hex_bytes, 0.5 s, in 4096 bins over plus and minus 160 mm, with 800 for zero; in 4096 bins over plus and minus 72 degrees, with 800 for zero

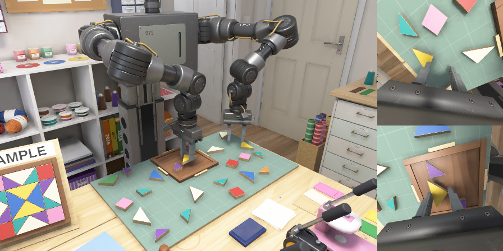R -5 546 916, 0 100 0, -64 0 77, 38. L 197 553 1065, 0 100 -1, -100 0 10, 45. Base. Camera 604, 0 42 91, 100 0 0

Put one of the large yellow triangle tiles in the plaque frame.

7DB82581F7FD801807B5B7E97E4811800800800970800800800
